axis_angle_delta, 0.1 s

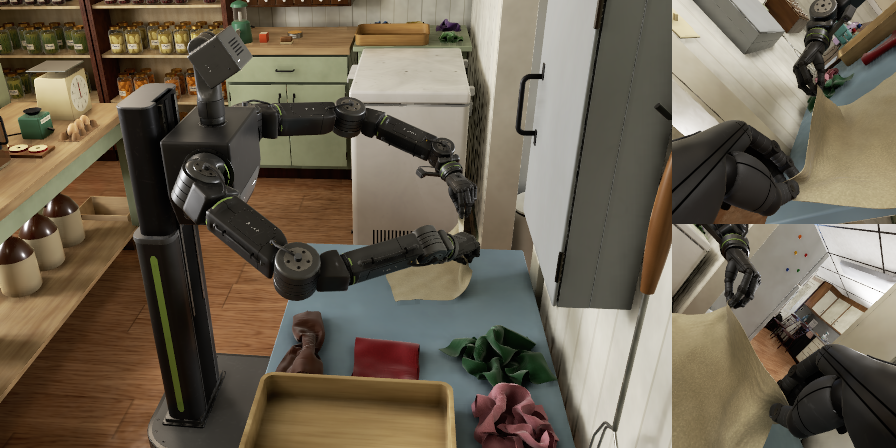R 675 -99 849, 28 34 -90, 57 70 44, 0, tips 13 37 103, 19 47 106, 5 46 104, -8 36 47, -18 35 43. L 679 145 849, 19 -40 -90, -39 81 -44, 0, tips 13 -36 103, 20 -46 105, 5 -45 104, -9 -36 47, -18 -35 42. Base. Camera 561 -1469 1675, -13 87 -47, 99 13 -3

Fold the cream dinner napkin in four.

right position: -0.1 1.0 -0.2; rotation: 0.90 0.19 0.39 0.1; gripper: 0.0; thumb: 0.1 0.5 -0.2; index: -0.1 -0.5 -0.2; middle: 0.0 -0.3 -0.2; ring: 0.0 0.0 0.0; little: 0.0 0.0 0.0
left position: 0.4 1.0 -0.2; rotation: 0.88 -0.46 0.13 0.1; thumb: 0.0 -0.6 -0.2; index: -0.1 0.5 -0.2; middle: 0.0 0.3 -0.1; ring: 0.0 0.0 0.0; little: 0.1 0.1 0.1
base: 0.0 0.0 0.0
